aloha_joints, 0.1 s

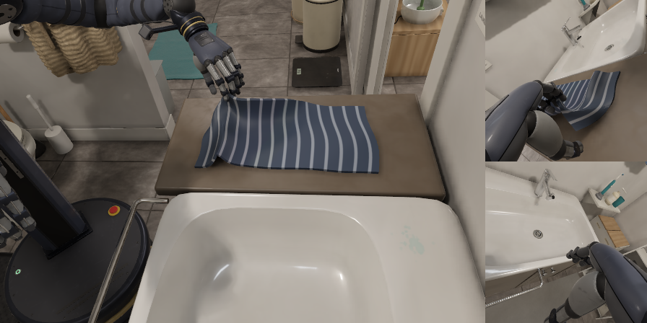R joints 110 2 -94 82 -106 83 -98, 553 102 1092, 0 0 -100, 100 0 0, 96, tips 15 -12 123, 21 106 124, 4 106 125, -13 107 122, -28 104 102. L joints -42 42 54 114 85 -51 -30, 366 529 905, 36 -4 -93, -93 11 -36, 72, tips 15 -7 124, 20 -95 123, 2 -93 123, -13 -86 122, -28 -88 109. Torso joints 665. Camera 980 195 1434, -58 34 -74, 61 78 -12
[-0.728, 0.736, 0.946, 1.983, 1.477, -0.896, -0.521, 0.75, 0.015, -0.007, 0.124, 0.020, -0.095, 0.123, 0.002, -0.093, 0.123, -0.013, -0.086, 0.122, -0.028, -0.088, 0.109, 1.919, 0.027, -1.641, 1.423, -1.851, 1.454, -1.719, 1.00, 0.015, -0.012, 0.123, 0.021, 0.106, 0.124, 0.004, 0.106, 0.125, -0.013, 0.107, 0.122, -0.028, 0.104, 0.102, 0.665]

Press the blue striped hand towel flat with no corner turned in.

[-0.749, 0.723, 0.948, 2.092, 1.253, -0.836, -0.232, 0.71, 0.015, -0.007, 0.124, 0.020, -0.088, 0.125, 0.004, -0.092, 0.124, -0.013, -0.086, 0.122, -0.028, -0.089, 0.109, 1.920, 0.026, -1.640, 1.419, -1.849, 1.455, -1.722, 1.00, 0.015, -0.012, 0.123, 0.021, 0.106, 0.124, 0.004, 0.106, 0.125, -0.013, 0.107, 0.122, -0.028, 0.104, 0.102, 0.664]
